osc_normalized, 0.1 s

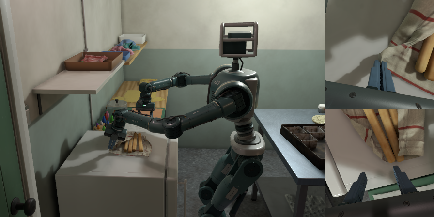R 526 -85 87, 0 17 -98, 100 0 0, 56. L 664 178 45, 36 -16 -92, -93 -16 -33, 2. Base. Camera 203 1672 773, 12 -94 -32, -99 -12 0

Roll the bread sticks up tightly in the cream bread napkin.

[0.028, 0.005, -0.013, 0.000, 0.000, 0.014, 0.04, 0.000, 0.000, 0.000, 0.000, 0.000, 0.000, 0.92, 0.000, 0.000, 0.000]
